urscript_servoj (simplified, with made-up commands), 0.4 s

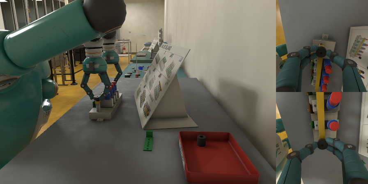R joints 131 57 -82 131 109 -80 118, 335 -61 90, 0 0 -100, 95 -30 0, 20, tips 0 -19 145, 12 17 146, -12 18 146. L joints 117 74 -73 125 105 -89 -117, 410 161 91, 0 0 -100, 97 -25 0, 20, tips 0 18 145, 12 -19 146, -12 -18 147. Torso joints 389. Base. Camera 321 -855 317, 21 94 -27, 98 -22 -2
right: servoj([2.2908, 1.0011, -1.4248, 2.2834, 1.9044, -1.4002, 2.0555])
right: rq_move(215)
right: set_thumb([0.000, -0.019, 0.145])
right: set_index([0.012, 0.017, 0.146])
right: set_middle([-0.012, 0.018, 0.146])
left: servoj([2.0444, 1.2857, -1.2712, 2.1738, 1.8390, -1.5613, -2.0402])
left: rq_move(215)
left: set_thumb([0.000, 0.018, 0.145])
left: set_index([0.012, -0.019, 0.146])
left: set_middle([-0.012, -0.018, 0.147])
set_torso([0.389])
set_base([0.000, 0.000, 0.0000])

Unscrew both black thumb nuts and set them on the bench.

right: servoj([2.1950, 0.9890, -1.3137, 2.2842, 1.8751, -1.4851, 1.1097])
right: rq_move(246)
right: set_thumb([0.000, -0.004, 0.138])
right: set_index([0.012, 0.005, 0.142])
right: set_middle([-0.012, 0.005, 0.142])
left: servoj([2.0897, 1.2988, -1.3290, 2.1733, 1.8540, -1.5291, -1.0917])
left: rq_move(246)
left: set_thumb([0.000, 0.004, 0.138])
left: set_index([0.012, -0.007, 0.142])
left: set_middle([-0.012, -0.005, 0.142])
